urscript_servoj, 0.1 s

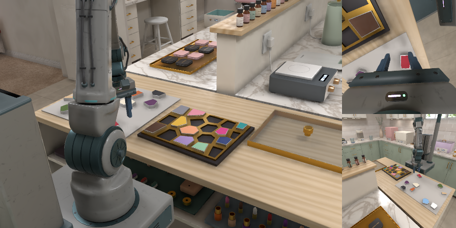R joints -12 13 25 130 -9 39 -24, 351 206 56, 0 -1 -100, -93 38 0, 51. Torso joints 478. Camera -381 -544 609, 71 53 -47, 57 -82 -5
servoj([-0.2139, 0.2222, 0.4431, 2.2776, -0.1587, 0.6771, -0.4102])
rq_move(138)
set_torso([0.478])

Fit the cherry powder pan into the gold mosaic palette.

servoj([-0.2979, 0.2796, 0.4426, 2.2308, -0.1887, 0.6678, -0.2731])
